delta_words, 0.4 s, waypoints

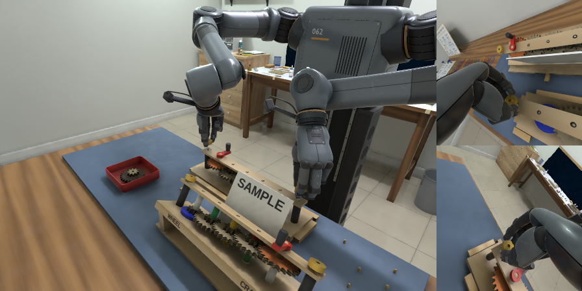R -23 333 692, 0 100 1, 24 -1 97, 18, tips 17 30 123, 25 64 124, 6 65 124, -13 42 57. L 190 334 462, -1 100 0, 0 0 100, 18, tips 17 -30 123, 25 -65 124, 6 -64 124, -14 -43 57. Camera 1260, 1 45 89, 100 -3 0

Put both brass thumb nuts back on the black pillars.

R down 11 near 1 close 14t501511497i500494498m500495498r500500500 L down 9 away 1 tipaway 0 close 15t501492498i500504499m500504499r500500500
